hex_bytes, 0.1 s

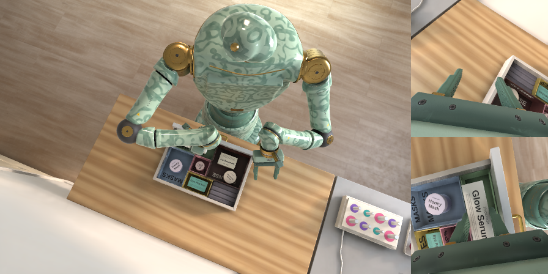R -58 1217 283, -31 95 10, 35 1 94, 39. L 235 1156 134, 2 77 -64, -100 0 -3, 69. Base. Camera 2094, -1 97 25, 100 1 0

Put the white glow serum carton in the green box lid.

800800800800800800AE48008008008008008005E9800800800
